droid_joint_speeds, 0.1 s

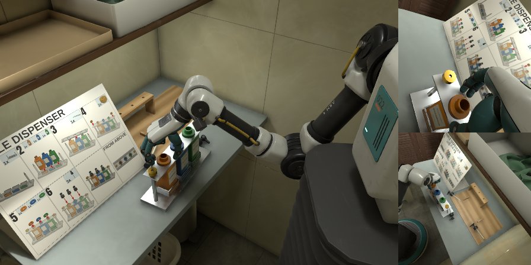R joints 17 3 110 12 -91 -13, 498 -212 138, 0 0 -100, 96 29 0, 51, tips 15 13 124, 23 80 125, 6 79 125, -10 40 63, -22 40 56. Torso joints 450. Base. Camera 339 487 808, 6 -77 -63, -100 -8 0

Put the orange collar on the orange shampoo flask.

[0.01, 0.00, 0.05, 0.00, -0.06, 0.01, 0.47, 0.000, 0.000, 0.000, 0.000, 0.000, 0.000, 0.000, 0.000, 0.000, 0.000, -0.001, 0.013, 0.000, 0.000, 0.000, 0.000, 0.000, 0.000, 0.00]
